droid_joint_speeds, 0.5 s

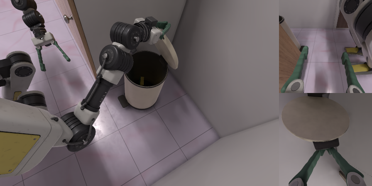R joints 70 6 -21 108 -7 -60 19, 845 -110 601, 89 26 -39, -28 96 0, 0. L joints 69 64 -83 118 -16 8 -169, 355 136 338, 0 -87 -50, -99 8 -14, 124. Torso joints 8. Camera 456 -510 1057, 27 36 -90, 87 -49 7

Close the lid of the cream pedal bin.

[-0.58, 0.28, -0.35, 0.61, 0.81, 0.31, -0.47, 0.42, 0.00, 0.00, 0.00, 0.00, 0.00, 0.00, 0.00, 0.00, 0.000]
